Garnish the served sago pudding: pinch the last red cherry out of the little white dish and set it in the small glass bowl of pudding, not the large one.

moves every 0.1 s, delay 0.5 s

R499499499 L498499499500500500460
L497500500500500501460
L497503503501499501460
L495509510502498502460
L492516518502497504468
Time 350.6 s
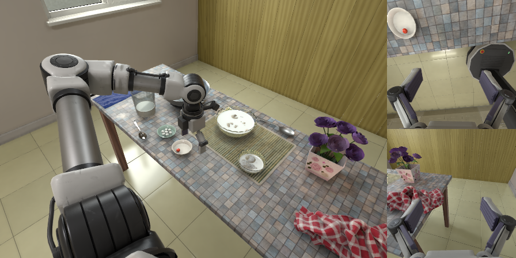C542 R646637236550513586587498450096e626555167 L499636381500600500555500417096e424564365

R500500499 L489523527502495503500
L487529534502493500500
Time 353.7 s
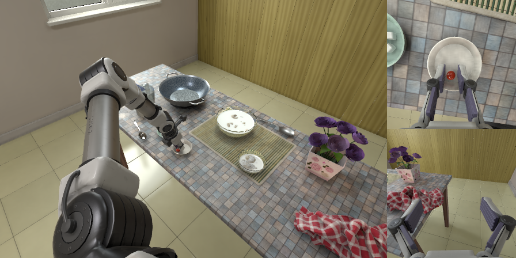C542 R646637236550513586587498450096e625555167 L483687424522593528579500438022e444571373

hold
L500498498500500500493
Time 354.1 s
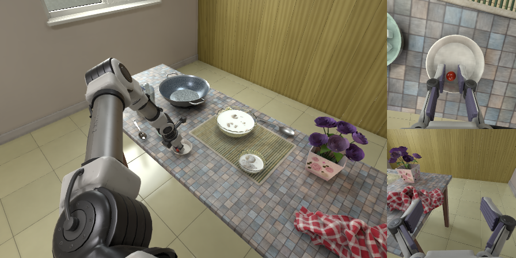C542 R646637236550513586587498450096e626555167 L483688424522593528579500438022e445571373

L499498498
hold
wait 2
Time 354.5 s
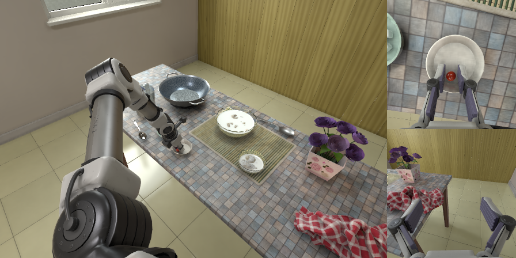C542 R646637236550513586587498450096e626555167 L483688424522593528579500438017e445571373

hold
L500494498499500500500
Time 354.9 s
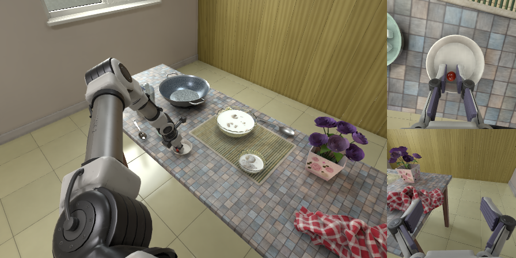C542 R646637236550513586587498450096e626555167 L483688424522593528579500438016e445571373

L508474497497501503500
L521469492497505501500
L535469487498509497500
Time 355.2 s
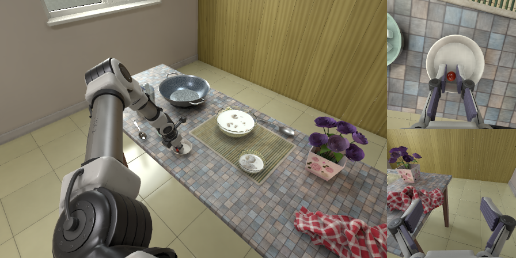C542 R646637236550513586587498450096e626555167 L483687424522593528579500438016e444571373

L546474484501512494500
L552481481503513491500
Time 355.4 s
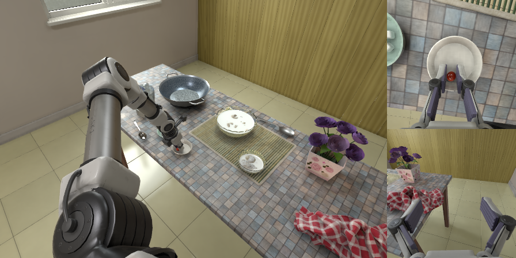C542 R646637236550513586587498450096e626555167 L484683424520595525579500438016e443569372

L555487480504513490500
L555490480505513490500
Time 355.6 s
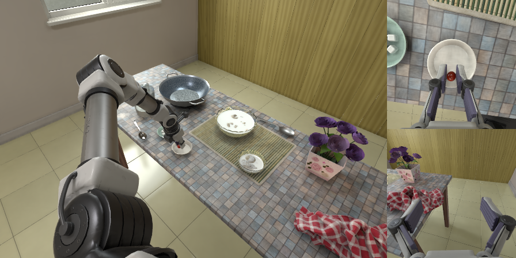C542 R646637236550513586587498450096e626555167 L489676422521595523576499435016e440567371

L551493481506512491500
L547496482506510492500
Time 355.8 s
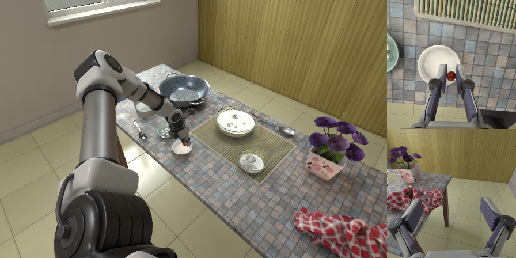C542 R646637236550513586587498450096e626555167 L496673420525594521571497430016e443564372

L546498481505509492500
L551499479505510492500
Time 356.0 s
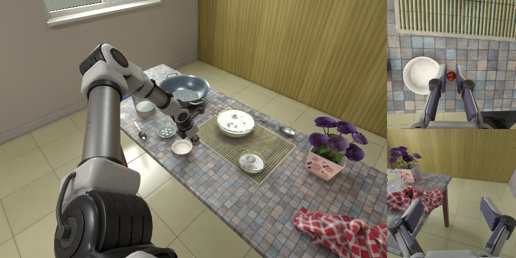C542 R646637236550513586587498450096e626555167 L507670416533592521565494424016e449560372

L554502478506510492500
L555505478507509492500
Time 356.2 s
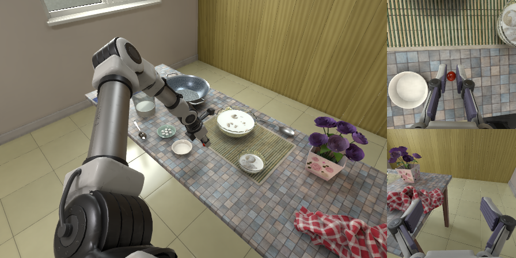C542 R646637236550513586587498450096e625555167 L518669413541589522557494418016e458557373

L551507480507508492500
L543508483506507493500
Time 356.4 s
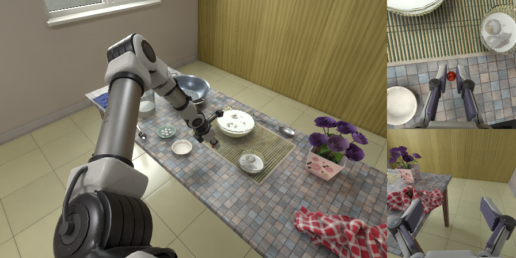C542 R646637236550513586587498450096e625555167 L530669409548585522550494414016e467556373

L532508487504505494500
L520506491503503496500
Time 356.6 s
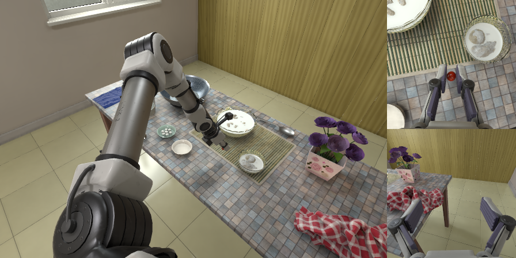C542 R646637236550513586586498450096e625555167 L539669406552583522545495411016e479555372

L510504495502502498500
hold
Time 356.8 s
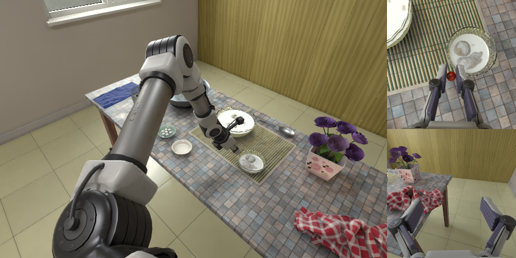C542 R646637236550513586586498450096e625555167 L549670402557579523540497408016e490556370

L500500498
L500499499500500499500
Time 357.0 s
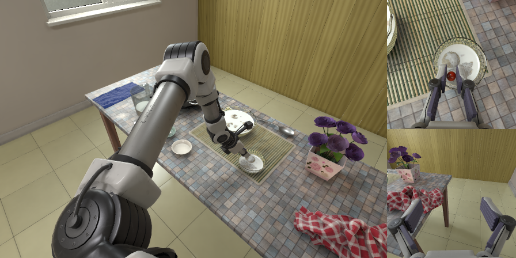C542 R645637236550513586587498450096e625555167 L557672399561576523536499407016e498558368

hold
L499500499
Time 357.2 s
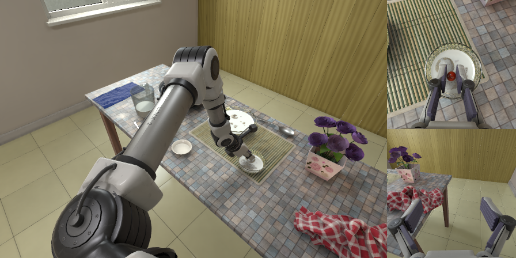C542 R645637236550513586587498450096e625555167 L559673398562575523535500406016e501560367

L499500499
R499499499 L500503500
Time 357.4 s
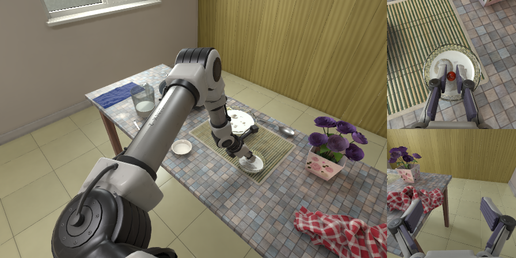C542 R645637236550513586587498450096e625555167 L560673398563574523535500406016e501560367

L501508501
L501512501
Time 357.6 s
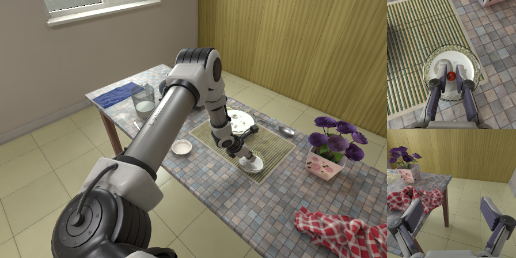C542 R645637236550513586587498450096e625555167 L560673398563574523535499406016e501560367

L500514501
L500512500
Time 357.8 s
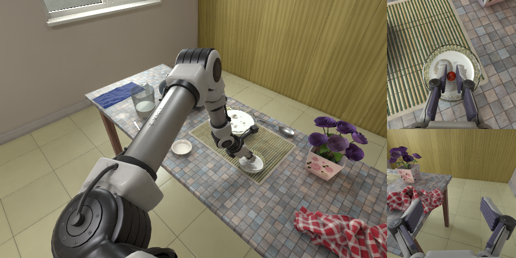C542 R645637236550513586587498450096e625555167 L560674398563574523535499406016e501560367

L499508499
L499503499
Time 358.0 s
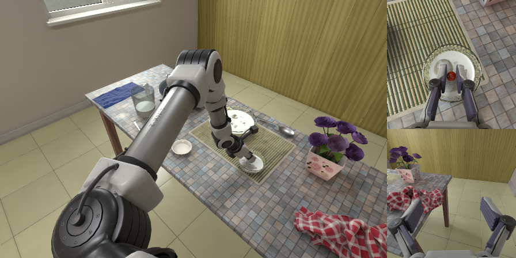C542 R645637236550513586587498450096e625555167 L560675399563574523535499406016e503562367

hold
hold
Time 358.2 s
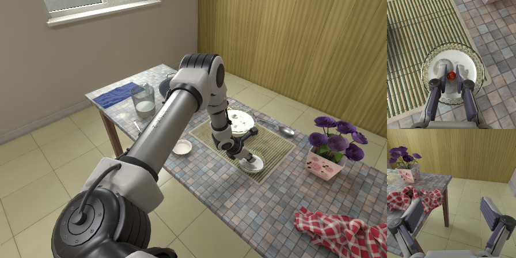C542 R645637236550513586587498450096e625555167 L560678399563574523535499406016e504565367

L499499499
hold
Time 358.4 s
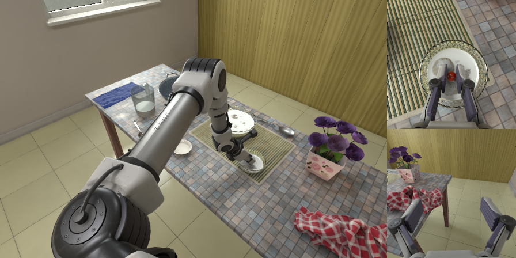C542 R645637236550513586587498450096e625555167 L560680399563574523535499406016e505566366

L498498499
L498498498
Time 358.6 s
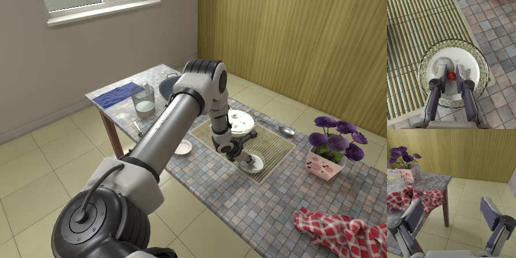C542 R645637236550513586587498450096e625555167 L560681399563574523535499406016e505567367

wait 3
L499499499500500500509
hold
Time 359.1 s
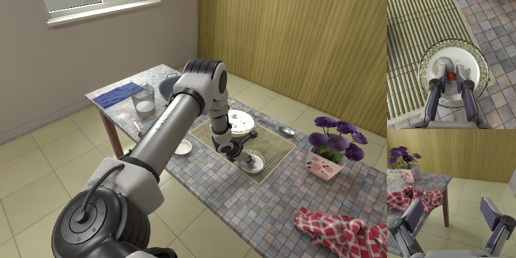C542 R645637236550513586587498450096e625555167 L560681399563574523535499406016e505566367

hold
hold
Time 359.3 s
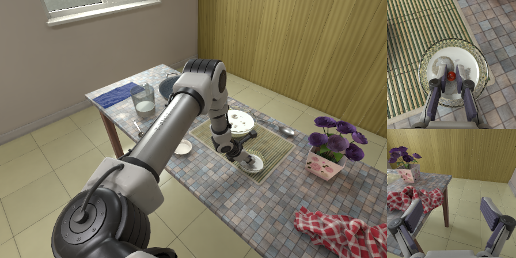C542 R645637236550513586587498450096e625555167 L560680399563574523535499406016e505566367

L499496499
L499491499
L497482499
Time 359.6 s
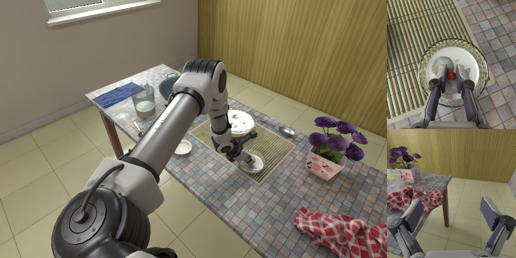C542 R645637236550513586587498450096e625555167 L560680399563574523535499406026e505566367

L494471498499501500500
L491464496
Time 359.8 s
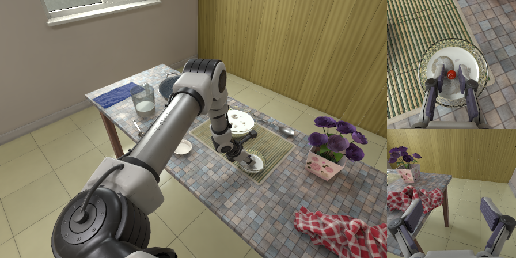C542 R645637236550513586587498450096e625555167 L560680399563574523535499406025e505566367

L487463494499501499500
L487469494498501499500
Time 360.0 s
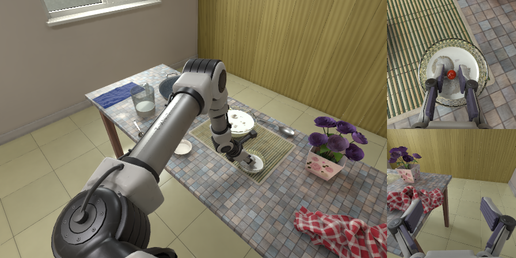C542 R645637236550513586587498450096e625555167 L560680399563574523535499406025e504565367

L489479495
L493488497499500499500
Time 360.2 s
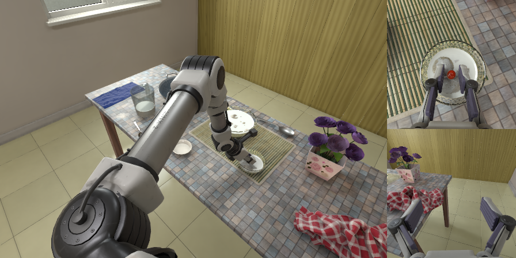C542 R645637236550513586587498450096e625555167 L559676399563574523535499406025e500560367

hold
hold
